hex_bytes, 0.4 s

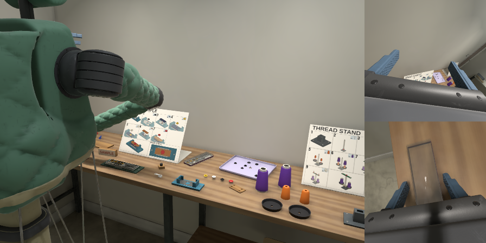R -658 689 1621, -51 82 26, 45 0 89, 76. L -600 32 1769, 92 12 37, 39 -33 -86, 110. Base. Camera 711, 0 29 96, 100 1 0

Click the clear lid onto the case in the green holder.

7F4806804800800800531800800800800800800000800800800
